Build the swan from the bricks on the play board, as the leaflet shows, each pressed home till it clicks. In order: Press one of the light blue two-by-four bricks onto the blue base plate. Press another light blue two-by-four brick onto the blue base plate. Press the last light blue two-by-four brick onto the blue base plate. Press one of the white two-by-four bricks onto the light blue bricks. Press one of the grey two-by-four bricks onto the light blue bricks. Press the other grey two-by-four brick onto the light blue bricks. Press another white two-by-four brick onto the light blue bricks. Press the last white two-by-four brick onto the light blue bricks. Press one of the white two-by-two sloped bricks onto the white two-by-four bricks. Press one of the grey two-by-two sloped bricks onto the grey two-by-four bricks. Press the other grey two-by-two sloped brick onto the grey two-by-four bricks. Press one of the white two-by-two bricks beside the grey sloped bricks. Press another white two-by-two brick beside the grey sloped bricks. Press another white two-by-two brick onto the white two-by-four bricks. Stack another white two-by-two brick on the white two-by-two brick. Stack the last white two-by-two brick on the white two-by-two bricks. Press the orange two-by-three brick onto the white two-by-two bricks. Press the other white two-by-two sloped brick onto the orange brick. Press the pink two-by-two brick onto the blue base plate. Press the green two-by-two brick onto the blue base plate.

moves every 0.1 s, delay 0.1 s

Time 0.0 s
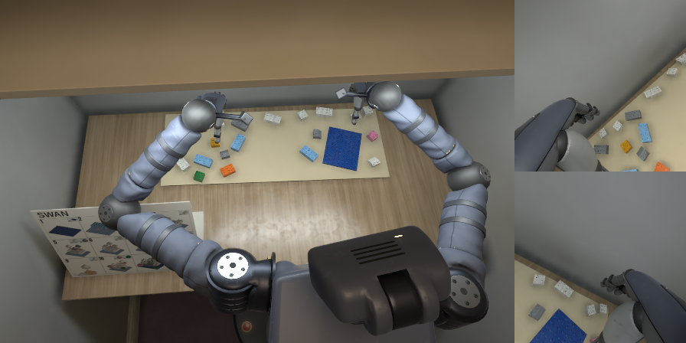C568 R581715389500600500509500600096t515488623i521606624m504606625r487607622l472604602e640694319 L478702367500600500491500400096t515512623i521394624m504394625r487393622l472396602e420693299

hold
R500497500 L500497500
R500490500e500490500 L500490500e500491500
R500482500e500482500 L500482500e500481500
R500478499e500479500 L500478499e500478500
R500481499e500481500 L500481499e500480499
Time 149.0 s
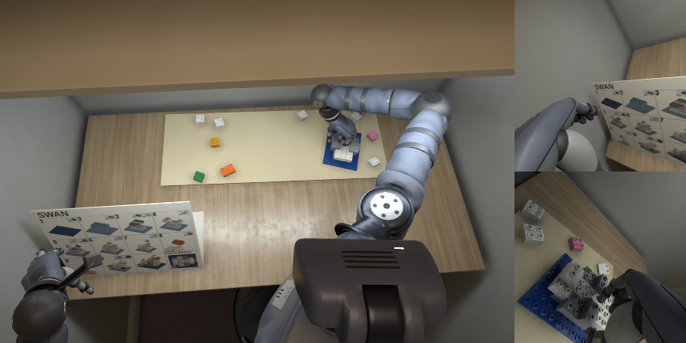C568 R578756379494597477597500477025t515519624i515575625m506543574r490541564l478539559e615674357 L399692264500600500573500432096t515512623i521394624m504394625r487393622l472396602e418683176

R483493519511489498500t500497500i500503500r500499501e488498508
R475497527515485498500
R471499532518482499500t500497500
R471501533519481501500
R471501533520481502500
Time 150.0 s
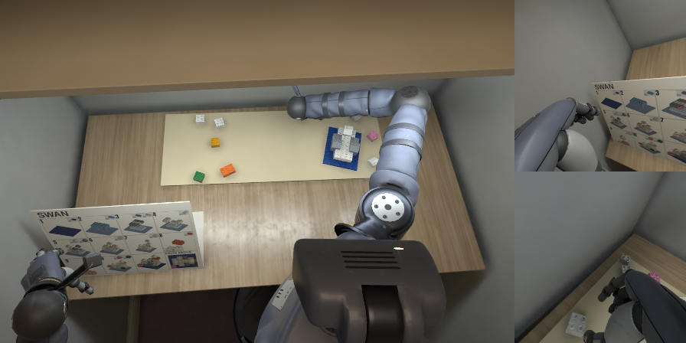C568 R553756412488594532594500535030t515516624i515577625m506543574r490540566l479539559e603676364 L399692264500600500573500432096t515512623i521394624m504394625r487393622l472396602e418683176

R496515506507493504500
R499510501504496502500
R500503500
R500500500500500500500
hold
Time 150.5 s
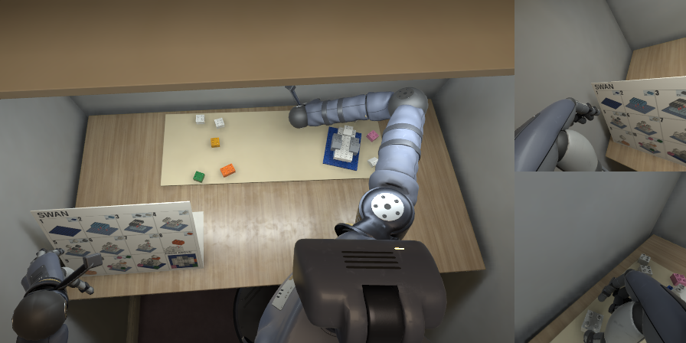C568 R551761415481590539590500544030t515516624i515577625m506543574r490540566l479539559e602678364 L399692264500600500573500432096t515512623i521394624m504394625r487393622l472396602e418683176

R500501500
R500507501
R500514501t500505500i500496500
R500516501t500506500
R501515500i500495500
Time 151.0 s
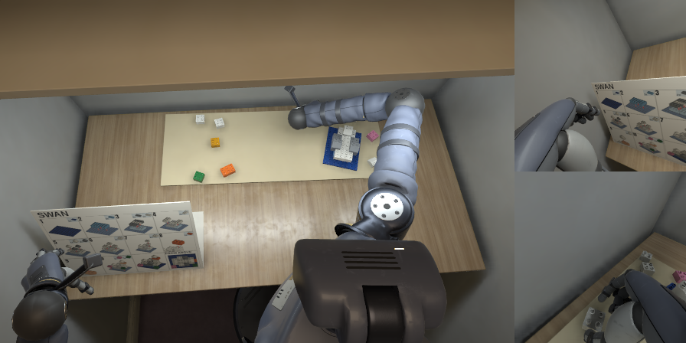C568 R551765415481590539590500544026t515518624i515575625m506543574r490540566l479539559e601679364 L399692264500600500573500432096t515512623i521394624m504394625r487393622l472396602e418683176

R500511499t500504500i500496500
R501508500t500504500i500496500
R501504500t500504500i500496500
Rt500504500i500496500
Rt500504500i500496500
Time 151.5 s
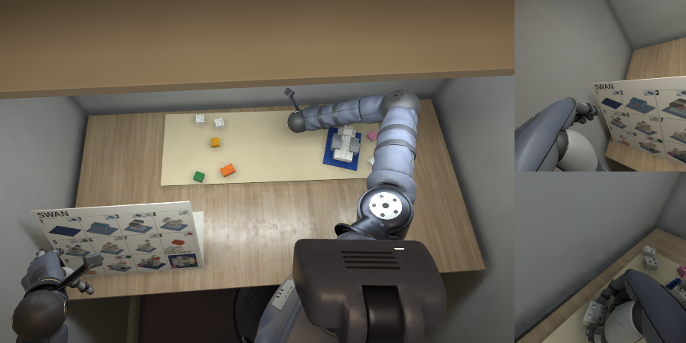C568 R551770415481590539590500544017t515525624i515569625m506543574r490540566l479539559e598681365 L399692264500600500573500432096t515512623i521394624m504394625r487393622l472396602e418683176

Rt500503499i500496499
Rt501511497i501488497m500500498r500500498l500500498
R499500500t502519494i503481494m500500497r500500497e503504498
Rt502521494i503480494m500500497r500500497l501500497e506509496
Ri503479494m500500497r500500497e508512495
Rm500500497r500500497l501500498e509513494
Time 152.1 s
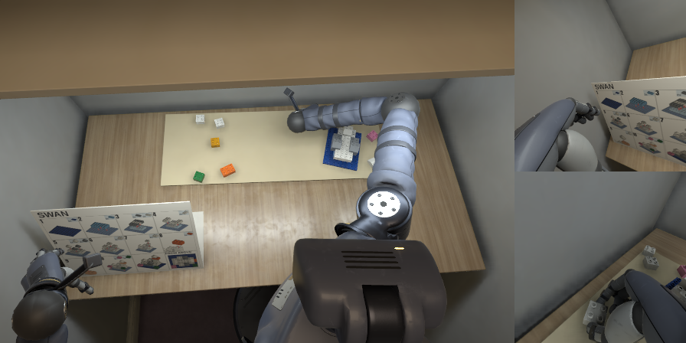C568 R551770415481590539590500544014t515527624i516568625m507543571r490540563l479539557e599683364 L399692264500600500573500432096t515512623i521394624m504394625r487393622l472396602e418683176

Rm500500497r500500497l500500498e508513494
Rt501521494m500500497r500500497l500500498e508513493
Re507514493
Rt502521494m500500497r500501498l500501498e507513493
Re506514493
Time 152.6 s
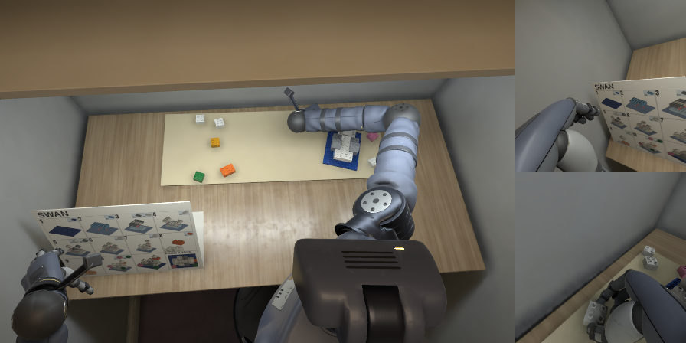C568 R551770415481590539590500544014t515527624i516567625m507544567r490540559l479540554e603691360 L399692264500600500573500432096t515512623i521394624m504394625r487393622l472396602e418683176

Rm500500497l500501498e507516491
Rm500501498r499501499e506516491
Re505516491
Re505518490
Rr500501499l500501499e504519489
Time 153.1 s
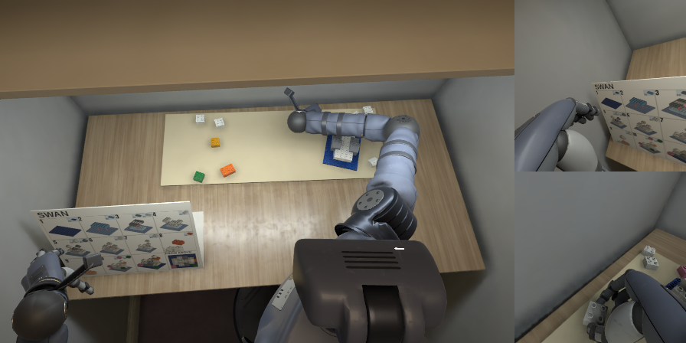C568 R551770415481590539590500544014t515527624i516567625m507544563r490541557l478541551e606699356 L399692264500600500573500432096t515512623i521394624m504394625r487393622l472396602e418683176

Re503521487
Re502521486
Re501522485
Re500524484
Re498526482
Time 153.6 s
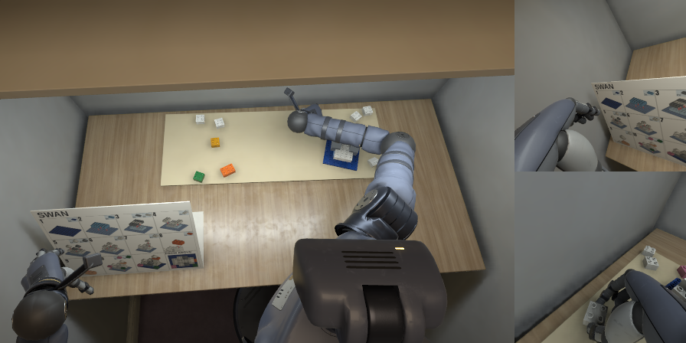C568 R551770415481590538590500544014t515527624i516567625m507544563r490542556l478542551e607710349 L399692264500600500573500432096t515512623i521394624m504394625r487393622l472396602e418683176

Re495527481
Re493527479
R500500500e492526480
Re494516487
hold
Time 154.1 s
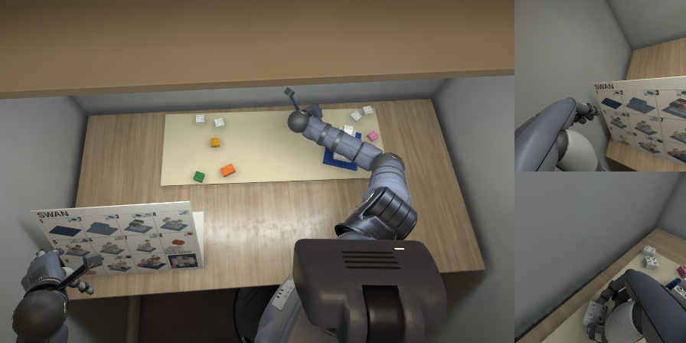C568 R551770415481590538590500544014t515527624i516567625m507544563r490542556l478542551e604724339 L399692264500600500573500432096t515512623i521394624m504394625r487393622l472396602e418683176

hold
hold
hold
R500490500
R500480500
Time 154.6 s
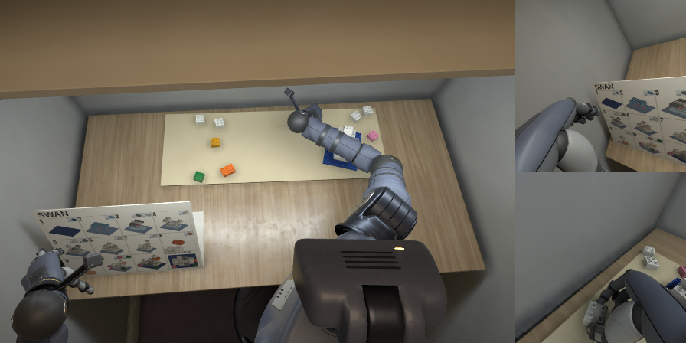C568 R551770415481590539590500544014t515527624i516567625m507544563r490542556l478542551e603726338 L399692264500600500573500432096t515512623i521394624m504394625r487393622l472396602e418683176

R501470499
R502463499500498500500
R504457498500492500500
R506456497500485500500e529472506
R508460497500478500500
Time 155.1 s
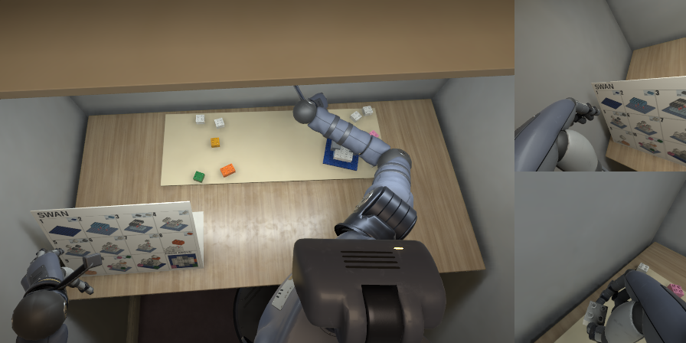C568 R552751414478590537586500551014t515527624i516567625m507544563r490542556l478542551e607720341 L399692264500600500573500432096t515512623i521394624m504394625r487393622l472396602e418683176

R509465497500474500500
R509468496499472501500
R508469495499471501500t503521494r500501500
R510470494500471500500
R514471493501471500500
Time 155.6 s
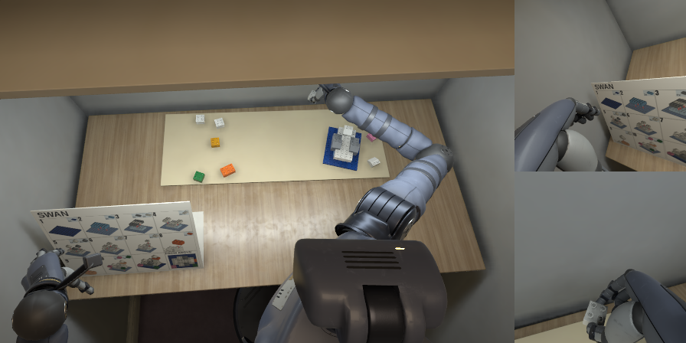C568 R556732411462590521550501586014t515527624i516567625m507544563r490543556l478542551e627704336 L399692264500600500573500432096t515512623i521394624m504394625r487393622l472396602e418683176

R518473492501471500500
R522476490501472500500
R524480488500472500500
R524484486500471500500
R525488485500471500500
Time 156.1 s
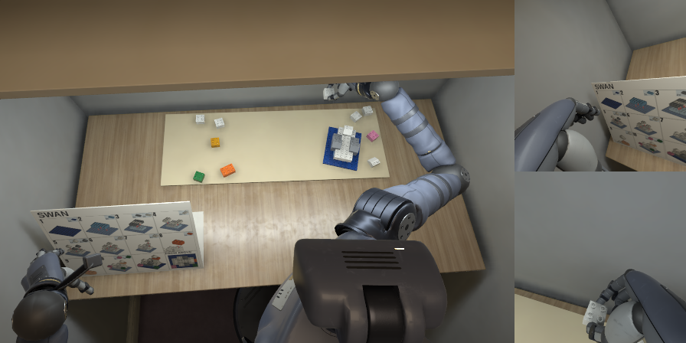C568 R567719404456590499499500600014t516527624i516567625m507544563r490543556l478542551e636705323 L399692264500600500573500432096t515512623i521394624m504394625r487393622l472396602e418683176

R526493484500471500500
R526497483500471500500
R525500483500471500500
R525504483500471500500
R524509484500471500500
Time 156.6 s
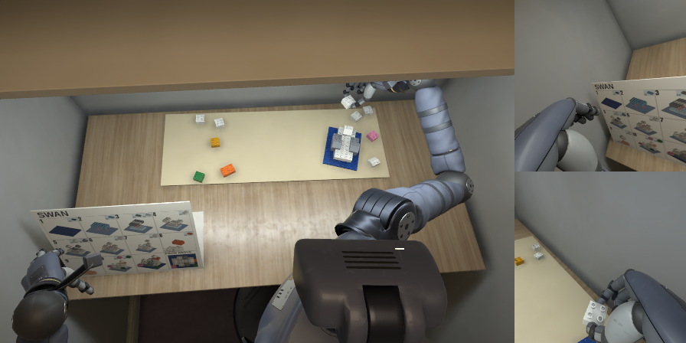C568 R581717394463590477448500585014t516527624i516567625m507544563r490543556l478542551e637706317 L399692264500600500573500432096t515512623i521394624m504394625r487393622l472396602e418683176

R522515486500471500500
R519519487500470500500
R516524489500471500500
R513528491500472499500
R511534492500476499500
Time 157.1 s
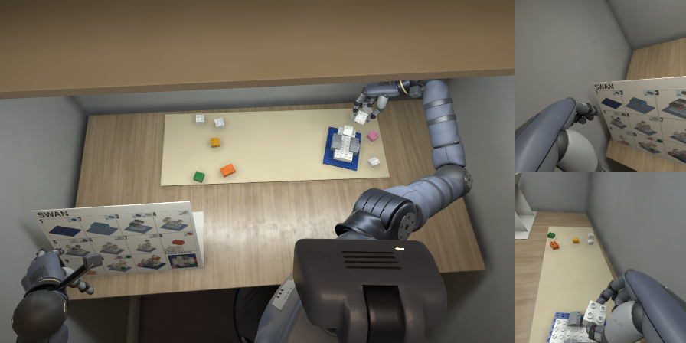C568 R592727386480590461411500546014t516527624i516567625m507544563r490543556l478542551e637705321 L399692264500600500573500432096t515512623i521394624m504394625r487393622l472396602e418683176

R509539494500481500500e497498507
R506541495500490500500e498502502
R504537497
R502529499
R500521500501500500500
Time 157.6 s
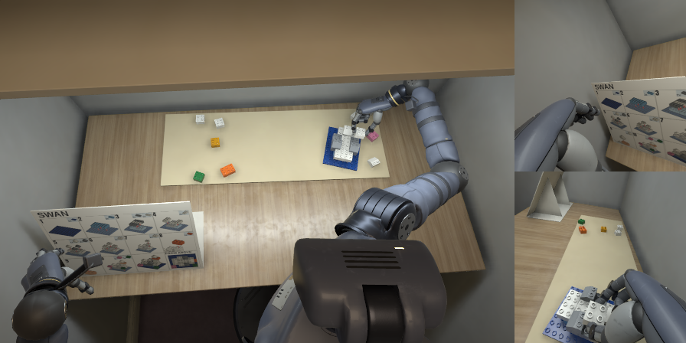C568 R596747383489590457403500524014t516527624i516567625m507544563r490543556l478542551e635705324 L399692264500600500573500432096t515512623i521394624m504394625r487393622l472396602e418683176

R500511500
R500503500
hold
hold
R500502500501501500500
R501505501502501500500
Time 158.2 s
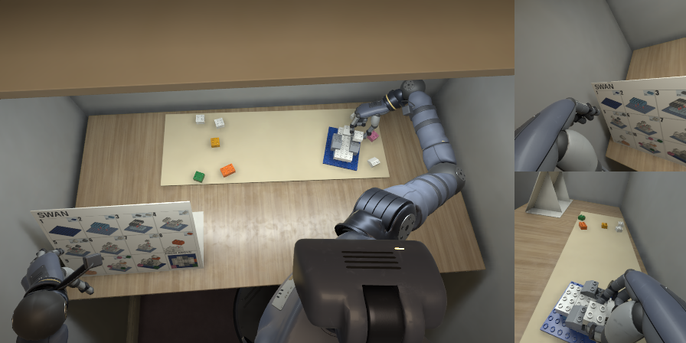C568 R596751383489590458403500524014t516527624i516567625m507544563r490543556l478542551e634707323 L399692264500600500573500432096t515512623i521394624m504394625r487393622l472396602e418683176

R501509500
R500511499
R499511500
R499509500
R500507500
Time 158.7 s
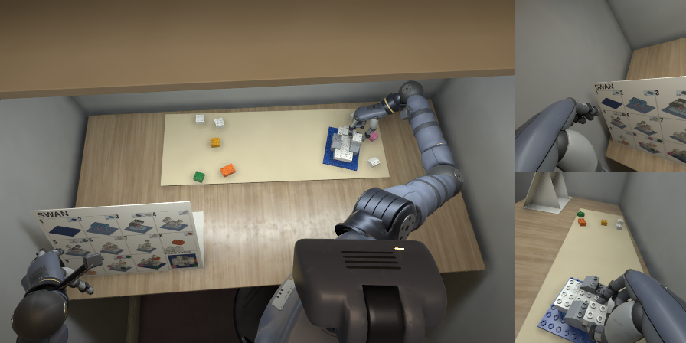C568 R596756383489591459403499525014t516527624i516567625m507544563r490543556l478542551e633709323 L399692264500600500573500432096t515512623i521394624m504394625r487393622l472396602e418683176

R500505500
R500504500
R500505500
R500507500
R499509499
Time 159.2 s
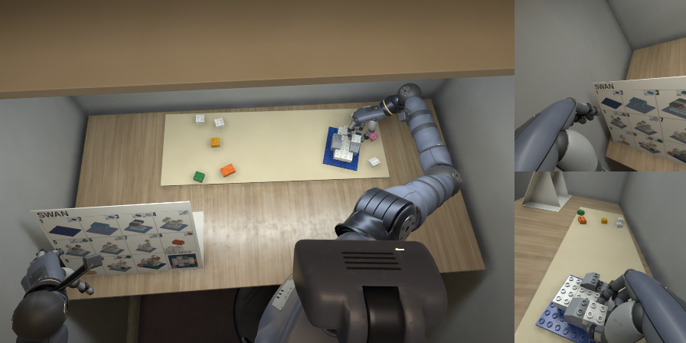C568 R596758383489591460403499525014t516527624i516567625m507544563r490543556l478542551e633710323 L399692263500600500573500432096t515512623i521394624m504394625r487393622l472396602e418683176

R498509499499500500500 L500500501
hold
hold
hold
R500503500
R500499500t500516496i501486496
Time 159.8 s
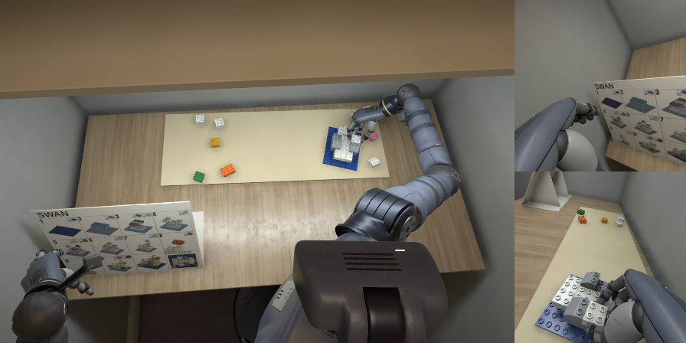C568 R596759384489591459403499525015t517525624i516566625m507544563r490543556l478542551e632710323 L399692263500600500573500432096t515512623i521394624m504394625r487393622l472396602e418683176

Rt500505499i500495499
Rt500499500i500501500
R500500500501501500500t501498500i501502500
Rt501497500i501503500 L500500501
R501500500500500500500t500497500i500504500
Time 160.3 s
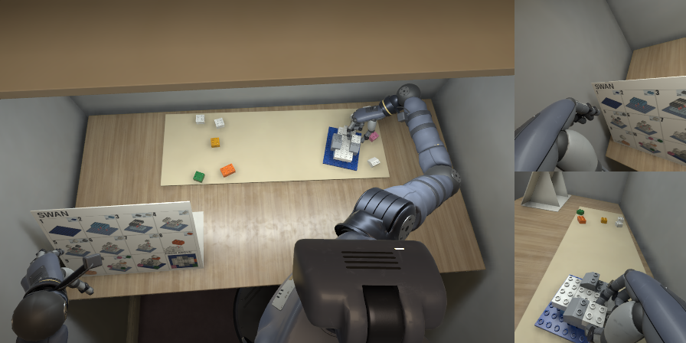C568 R596759384488591460403499526019t516523625i516568625m507544563r490543556l478542551e633710323 L399692263500600500573500432096t515512623i521394624m504394625r487393622l472396602e418683176

Rt499496500i499505500m500499505r500499502l500498504
Ri499504500m500500506r500498506l500499503
Ri499503500m500500506r500499504l501498505
Rt499500500m500500506l501499503
Rr500500502
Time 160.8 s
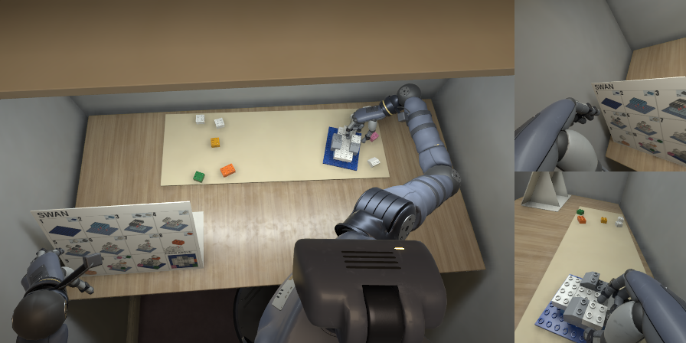C568 R596759384488591459403499525025t516519625i515574625m507544570r490541561l478540555e633710323 L399692264500600500573500432096t515512623i521394624m504394625r487393622l472396602e418683177

R500499500m500500503l500500502
R500497500r500500502
R500491499r500500502l500500502
R501485500501500500500r500500502
R509486505507497499500r500500502l500500502
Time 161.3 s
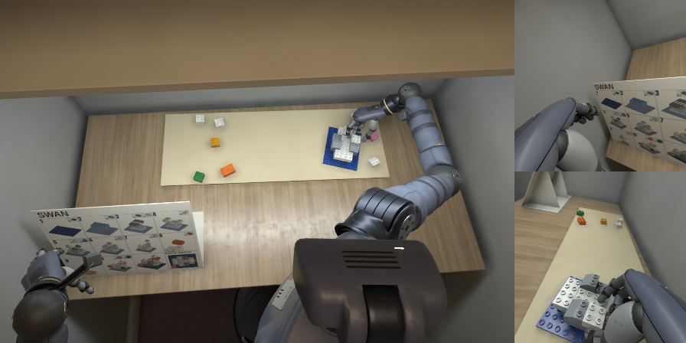C568 R596756383488591460403499525025t515519625i515575625m507544574r490541564l478539558e633710323 L399692264500600500573500432096t515512623i521394624m504394625r487393622l472396602e418683177

R519492511513494497500t500501500i500499500r500499502
R531497513518492496500t500506499i500495499r500499501l501500500e508493494
R539499514522491497500t500501500i500499500l501500500e509494490
R539500516524490497500
R534500519524489498500
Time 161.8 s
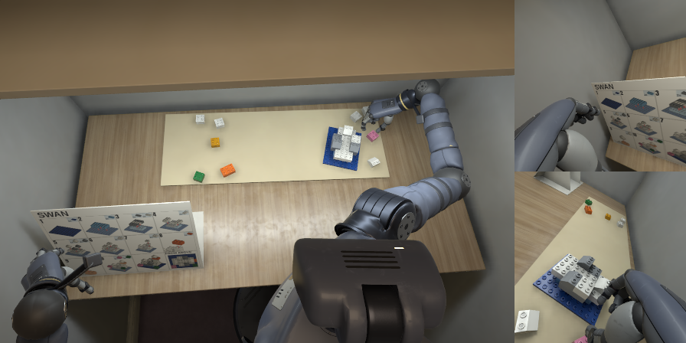C568 R611753391497599488401499512021t515522624i515572625m507544574r490540566l479539559e636707320 L399692264500600500573500432096t515512623i521394624m504394625r487393622l472396602e418683177

R522501525524489499500 L500500499
R512503531524490499500
R502505536524490500500
R496508538524490501500
R493511534521491502500
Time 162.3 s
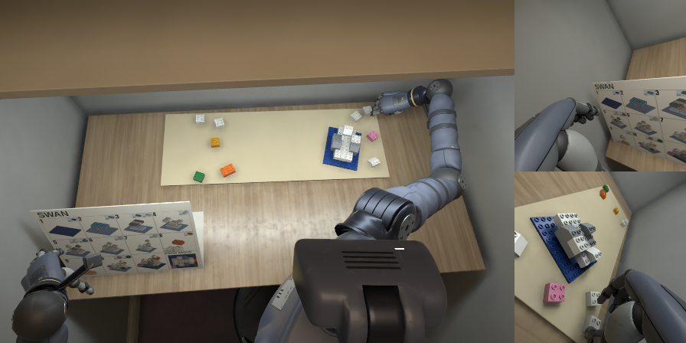C568 R619755408497594533400499492023t515520624i515573625m507544574r490540566l479539559e635709321 L399692264500600500573500432096t515512623i521394624m504394625r487393622l472396602e418683176

R493514527517493502500
R495514516513495502500
R497513507509496502500 L500500500
R499508502505498501500 L500500500
hold
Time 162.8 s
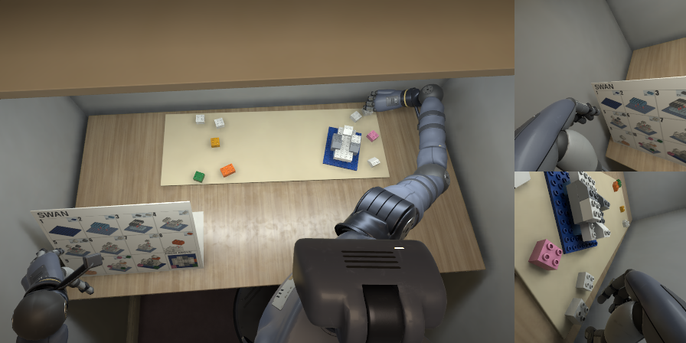C568 R617761420489583555402500481023t515520624i515573625m507544574r490540566l479539559e628714326 L399692264500600500573500432096t515512623i521394624m504394625r487393622l472396602e418683176

hold
R500507500500499500500
R500515501
R499517502
R500515501t500504500i500496500
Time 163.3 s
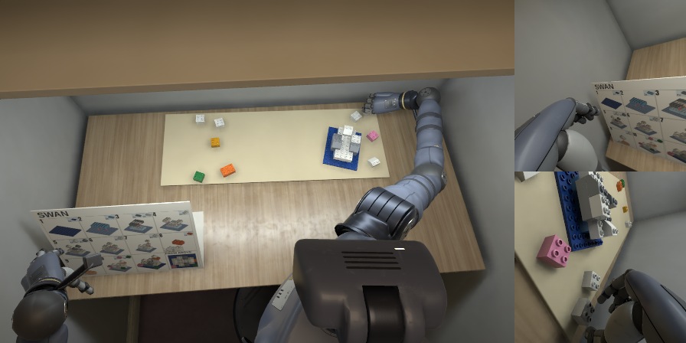C568 R617766420489583555402500480023t515520624i515573625m507544574r490540566l479539559e627715327 L399692264500600500573500432096t515512623i521394624m504394625r487393622l472396602e418683176

R500511500t500505500i500495500
R500507500t500505500i500495500
R500504500t500505500i500495500
Rt500501500i500499500
Rt501508498i501492498m500500499r500500499l500500499
